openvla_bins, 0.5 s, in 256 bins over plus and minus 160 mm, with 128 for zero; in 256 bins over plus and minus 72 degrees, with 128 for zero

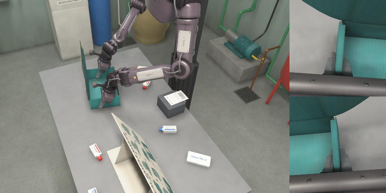R -291 -131 1657, -44 69 57, -21 -70 69, 11. L -245 48 1497, -44 69 58, -21 -71 68, 9. Base. Camera 1118, 3 -71 -70

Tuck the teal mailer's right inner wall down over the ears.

127 131 132 128 128 128 18 128 128 128 128 128 128 15 128 128 128
